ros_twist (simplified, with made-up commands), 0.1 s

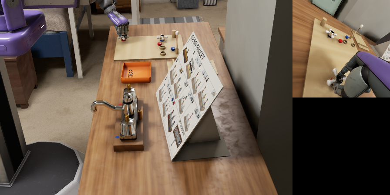R 478 359 45, 0 0 -100, 88 -48 0, 2, tips 15 30 122, 16 62 122, 7 32 76, -8 29 69, -16 30 60. Camera 832 -1480 824, -11 84 -53, 99 11 -4

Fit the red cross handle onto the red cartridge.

twist: {linear: {x: 0.000, y: 0.000, z: 0.050}, angular: {x: 0.00, y: 0.00, z: 0.00}}
gripper: {position: 0.000}
thumb: {thumb_x: 0.000, thumb_y: 0.000, thumb_z: 0.000}
index: {index_x: 0.000, index_y: 0.000, index_z: 0.000}
middle: {middle_x: 0.000, middle_y: 0.001, middle_z: -0.012}
ring: {ring_x: 0.001, ring_y: 0.002, ring_z: -0.011}
little: {little_x: 0.000, little_y: 0.000, little_z: 0.000}
